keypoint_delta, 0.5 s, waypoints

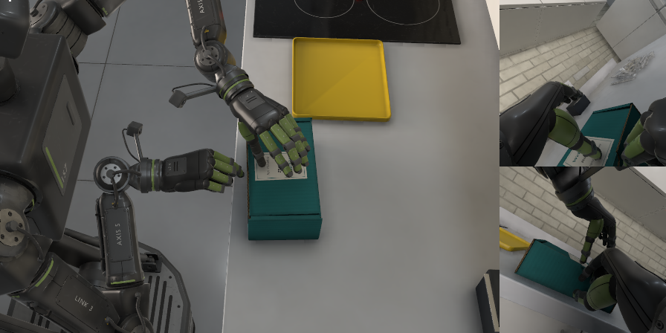R -29 979 683, 76 64 11, 65 -76 -6, 7, tips 15 31 124, 15 62 125, 6 44 74, -10 40 66, -21 39 60. L 48 900 653, 39 76 -53, -44 65 62, 96, tips 13 9 124, 21 -104 125, 4 -106 125, -13 -107 121, -28 -103 103. Base. Camera 1023, 0 81 59, 100 0 0

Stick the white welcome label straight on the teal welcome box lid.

R500500500497503500503496500t500500500i500500500m500500501r501500500l500500500 L556483485499499499499499499t502503499i500498500m500500500r500500501l500499499 B500500500
